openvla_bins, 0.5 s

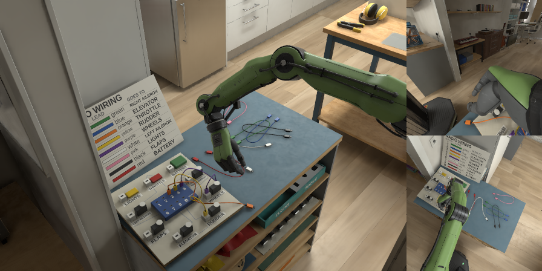R 121 100 1193, 59 67 44, -24 67 -70, 8, tips 15 30 124, 15 64 125, 6 43 74, -10 40 66. Base. Camera 1941, -4 -75 -66

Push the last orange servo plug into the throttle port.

129 159 155 128 128 128 23 128 128 128 128 128 128 128 128 128 128 128 128 128 128 128
